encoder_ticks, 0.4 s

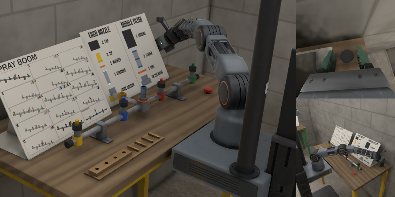R joints 41 68 39 47 42 -68, 684 -414 90, 76 0 -65, 0 -100 0, 57. Torso joints 465. Base. Camera -529 1365 798, 52 -75 -41, -81 -59 5
2511,2817,2495,2587,2530,1272,57,465,0,0,2048

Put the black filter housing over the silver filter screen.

2508,2860,2455,2587,2526,1272,57,465,0,0,2048
